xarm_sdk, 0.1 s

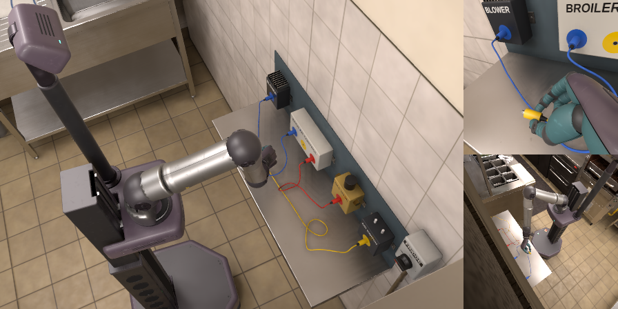R 482 223 67, -23 66 -71, 95 33 0, 3, tips 15 33 124, 16 59 125, 6 44 64, -10 41 57, -22 41 52. Base. Camera 240 -713 1541, 8 54 -84, 96 -27 -9
arm.set_servo_cartesian([481.9, 223.4, 66.6, -180.0, -44.7, 109.0])
arm.set_gripper_position(29)
arm.move_thumb(15.3, 33.3, 123.9)
arm.move_index(16.2, 59.1, 125.1)
arm.move_middle(6.4, 44.1, 63.7)
arm.move_ring(-9.9, 40.9, 56.6)
arm.move_little(-21.7, 41.2, 51.7)
base.move(0.0, 0.0, 0.0)

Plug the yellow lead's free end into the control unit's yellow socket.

arm.set_servo_cartesian([483.6, 221.7, 93.9, -179.3, -44.4, 96.0])
arm.set_gripper_position(0)
arm.move_thumb(16.4, 43.3, 120.9)
arm.move_index(17.9, 49.2, 122.0)
arm.move_middle(6.4, 45.1, 63.0)
arm.move_ring(-9.9, 42.8, 55.8)
arm.move_little(-21.7, 42.2, 51.0)
base.move(0.2, 0.0, 0.0)
